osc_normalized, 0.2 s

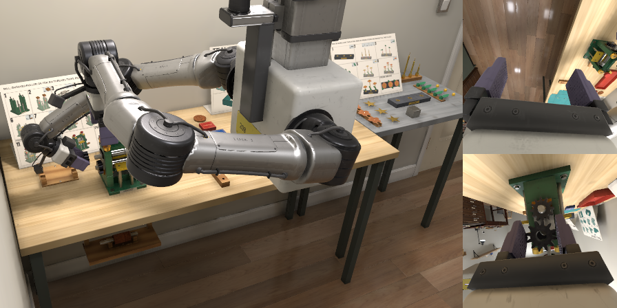R 452 -488 121, -76 -1 -65, 2 -100 0, 46. L 440 -86 463, 0 0 -100, 0 -100 0, 94. Base. Camera 613 913 1043, -38 -75 -54, -91 41 7

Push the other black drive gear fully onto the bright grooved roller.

[-0.039, 0.000, -0.022, 0.000, 0.018, 0.019, 0.25, 0.000, 0.000, 0.000, 0.000, 0.000, 0.000, -1.00, 0.000, 0.000, 0.000]
